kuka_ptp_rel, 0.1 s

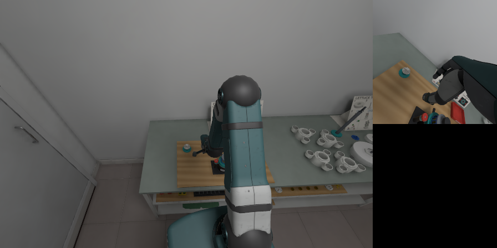R joints 6 41 133 -39 1, 527 -36 1035, 15 0 -99, 98 -13 15, 29, tips 15 16 124, 15 77 125, 6 44 74. Torso joints 857. Camera 19 158 1809, 67 -12 -73, -18 -98 0

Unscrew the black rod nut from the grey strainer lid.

PTP_REL {A1 2.42, A2 -0.79, A3 -0.94, A4 2.83, A5 0.08}
GRIP(29.9)
